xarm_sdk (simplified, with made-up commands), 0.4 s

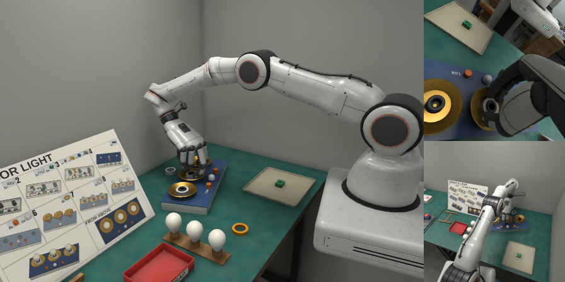R 650 -131 64, 1 1 -100, -97 25 0, 31, tips 22 40 176, 34 91 178, 9 93 178, -14 57 87, -30 57 78. Base. Camera 151 775 594, 39 -84 -37, -91 -41 -1
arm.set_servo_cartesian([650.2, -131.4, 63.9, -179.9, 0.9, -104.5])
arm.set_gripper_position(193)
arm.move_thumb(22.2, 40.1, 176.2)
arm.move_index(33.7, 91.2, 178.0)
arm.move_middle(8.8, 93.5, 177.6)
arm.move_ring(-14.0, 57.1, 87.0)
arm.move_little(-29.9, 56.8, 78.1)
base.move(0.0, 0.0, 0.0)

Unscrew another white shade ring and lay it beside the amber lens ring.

arm.set_servo_cartesian([651.6, -131.9, 62.0, -179.9, -0.2, -58.3])
arm.set_gripper_position(102)
arm.move_thumb(21.7, 44.2, 175.2)
arm.move_index(33.0, 87.8, 176.9)
arm.move_middle(8.8, 89.9, 176.4)
arm.move_ring(-14.1, 58.1, 85.9)
arm.move_little(-29.2, 56.8, 78.0)
base.move(-0.1, -0.1, 0.0)
